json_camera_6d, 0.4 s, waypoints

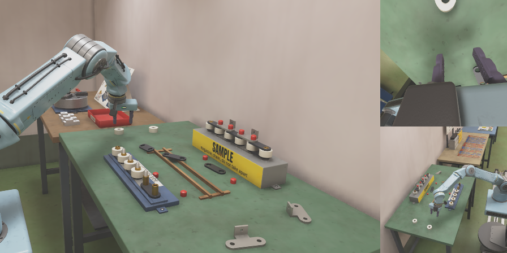R -292 -24 1368, -13 85 51, 96 -3 29, 51. Base. Camera 454, 5 -96 -28
{"arm": {"position": [-0.292, -0.024, 1.368], "rotation": [-0.260, -0.527, 0.809, 0.957, -0.027, 0.289], "gripper": 0.051}, "base": [0.000, 0.000, 0.000]}

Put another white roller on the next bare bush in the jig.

{"arm": {"position": [-0.316, -0.028, 1.448], "rotation": [-0.227, -0.545, 0.807, 0.965, -0.016, 0.260], "gripper": 0.051}, "base": [0.000, 0.000, 0.000]}
